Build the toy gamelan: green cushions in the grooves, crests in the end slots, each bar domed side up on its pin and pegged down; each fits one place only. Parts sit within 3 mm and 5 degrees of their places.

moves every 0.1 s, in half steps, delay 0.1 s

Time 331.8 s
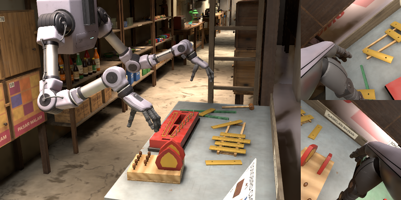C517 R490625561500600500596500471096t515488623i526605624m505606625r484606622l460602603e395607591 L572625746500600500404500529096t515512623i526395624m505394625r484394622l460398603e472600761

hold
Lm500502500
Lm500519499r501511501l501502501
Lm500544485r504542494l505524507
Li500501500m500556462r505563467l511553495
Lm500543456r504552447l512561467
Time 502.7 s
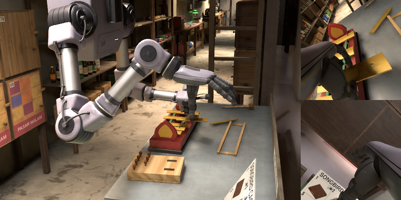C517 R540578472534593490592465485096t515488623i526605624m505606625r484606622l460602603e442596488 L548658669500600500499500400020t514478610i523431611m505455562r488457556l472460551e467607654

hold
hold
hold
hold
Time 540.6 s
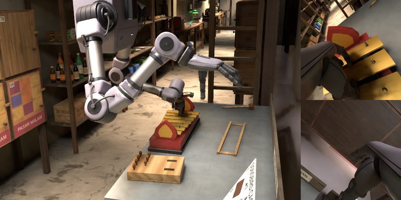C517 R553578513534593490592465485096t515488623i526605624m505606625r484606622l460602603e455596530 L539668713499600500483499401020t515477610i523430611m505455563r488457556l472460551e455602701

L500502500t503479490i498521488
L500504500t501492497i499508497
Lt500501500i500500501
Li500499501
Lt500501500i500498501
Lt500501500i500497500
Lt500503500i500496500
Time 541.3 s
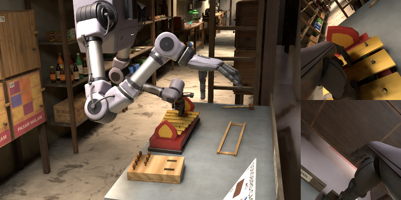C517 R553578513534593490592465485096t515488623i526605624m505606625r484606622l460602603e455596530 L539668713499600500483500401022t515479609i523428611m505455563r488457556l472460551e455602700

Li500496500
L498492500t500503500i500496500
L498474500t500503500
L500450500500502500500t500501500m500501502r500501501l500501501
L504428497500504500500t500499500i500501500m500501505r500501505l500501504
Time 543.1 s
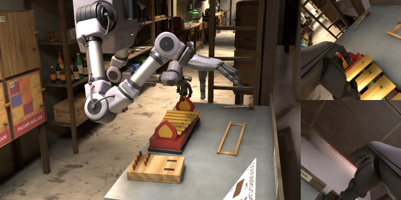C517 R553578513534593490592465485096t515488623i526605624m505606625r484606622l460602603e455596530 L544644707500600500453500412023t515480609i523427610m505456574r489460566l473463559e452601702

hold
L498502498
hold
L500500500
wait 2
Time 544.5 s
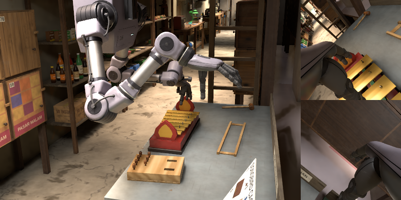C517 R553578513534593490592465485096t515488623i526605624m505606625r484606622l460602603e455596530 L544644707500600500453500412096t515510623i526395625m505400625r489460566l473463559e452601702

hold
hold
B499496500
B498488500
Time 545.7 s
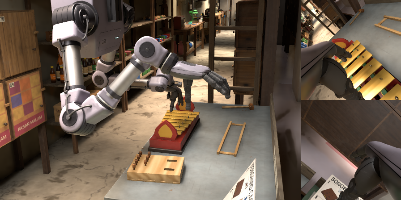C517 R535578480534593490592465485096t515488623i526605624m505606625r484606622l460602603e437596497 L526644675499600500453500412096t515512623i526394624m505394626r489460566l473463559e434601670

B487430500
B486429500
B486429500
B486430499
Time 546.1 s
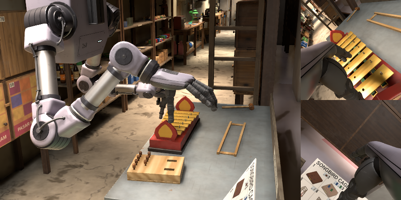C517 R521578454534593490592465485096t515488623i526605624m505606625r484606622l460602603e423596471 L512644648499600500453500412096t515512623i526394624m505394626r489460566l473463559e420601643

B487432499
B487436500
B488440500
B489446500
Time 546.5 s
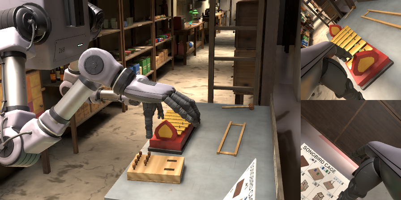C517 R507578429534593490592465485096t515488623i526605624m505606625r484606622l460602603e409596447 L498644624499600500452500412096t515512623i526394624m505394626r489460566l473463559e406601619

B491453500
B492461500
B494470500
B496479500
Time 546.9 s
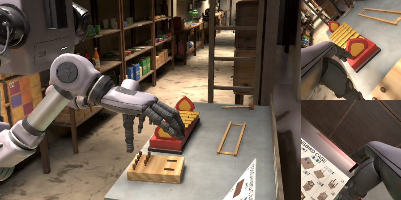C517 R499578414534593490592465485096t515488623i526605624m505606625r484606622l460602603e401596431 L490644609499600500452500412096t515512623i526394624m505394626r489460566l473463559e398601604

B498488500
hold
hold
hold
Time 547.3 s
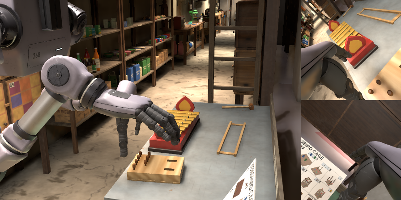C517 R497578411534593490592465485096t515488623i526605624m505606625r484606622l460602603e399596428 L488644606500600500452500412096t515512623i526394624m505394626r489460566l473463559e396601601

hold
hold
L505502495500508500500t500498501i500502501m500503500
L508504490500516500500t500494501i499506501m500506500
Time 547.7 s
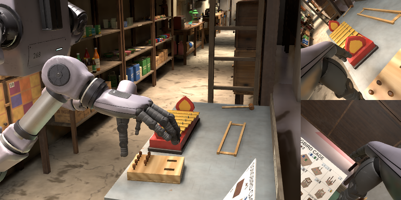C517 R497578412534593490592465485096t515488623i526605624m505606625r484606622l460602603e399596429 L489644606499600500451500413096t515512623i526395624m505394625r489460566l473463559e396601601

L511510484500522500500t500491501i499509501m500509500
L515518481500526500500t500489501i499510500m500511500
L518536478500530500500t500489501i499510500m500511500
L519554480500530498500i499510500m500511500
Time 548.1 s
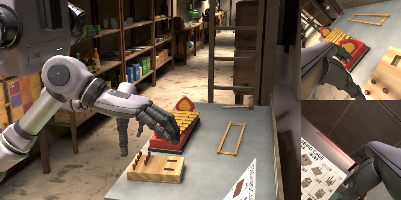C517 R497578412534593490592465485096t515488623i526605624m505606625r484606622l460602603e399596429 L492648602499600501436500424079t515500626i525407625m505406625r489460566l473463559e396601599

L512568486500524498500i499510500m500511500
L504572491500514498500t500499498i499511500m500511500
L501560496498506500500t500496499i499511500m500511500
L502542498498502500500t500492500i499511500m500511500
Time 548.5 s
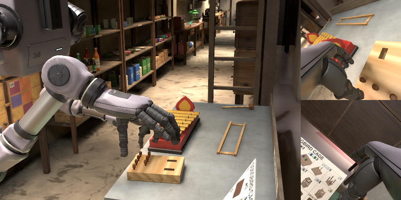C517 R497578412534593490592465485096t515488623i526605624m505606625r484606622l460602603e399596429 L494662600499600501427500432060t515495625i523420626m505420626r489460566l473463559e396602598

L502522500t500490500i499511500m500511500
Lt500489500i499506500
Lt500490500i499506500m500506500
Lt500490500m500504500
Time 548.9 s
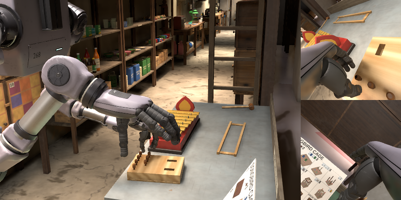C517 R497578412534593490592465485096t515488623i526605624m505606625r484606622l460602603e399596429 L494665600500600500427500432039t515484625i523430626m505430626r489460566l473463559e396602597

Lt500490500
Lt501489498i499507499m500507498r500500499l500500499
Lt500499500i500501500m500501500r500500501l500500501
L500504500t500499500m500499500r500500501
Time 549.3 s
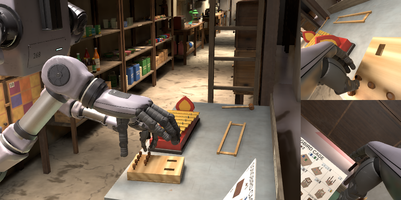C517 R497578412534593490592465485096t515488623i526605624m505606625r484606622l460602603e399596429 L494665600500600500427500432020t516472624i522436625m505437625r489460566l473463559e396602597

L500510500r500500501l500500501
L500512500
L500512500r500500499
L500512500
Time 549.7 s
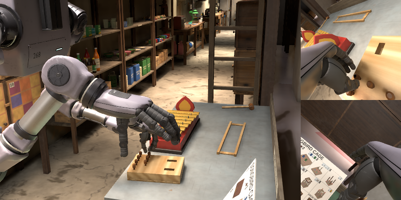C517 R497578412534593490592465485096t515488623i526605624m505606625r484606622l460602603e399596429 L494667600500600500427500432024t515473624i522434626m505434625r489460567l473463560e397602597

L500512500
L500512500
L500512500
L500512500
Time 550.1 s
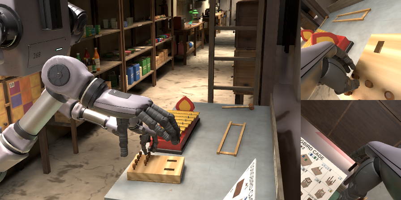C517 R497578412534593490592465485096t515488623i526605624m505606625r484606622l460602603e399596429 L494670600500600500427500432024t515473624i522434626m505434625r489460566l473463560e397602597

L500510500
hold
hold
hold
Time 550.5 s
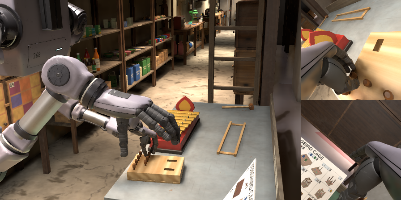C517 R497578412534593490592465485096t515488623i526605624m505606625r484606622l460602603e399596429 L494671600500600500427500432024t515473624i522434626m505434625r489460566l473463560e397602596

L500502500t500496500i500504500m500504500
Lt500495500i499506500m500505500
L500500500t500495500m500505500
Lt500495500i499506500m500505500
Lt499496500i499506500m500505500
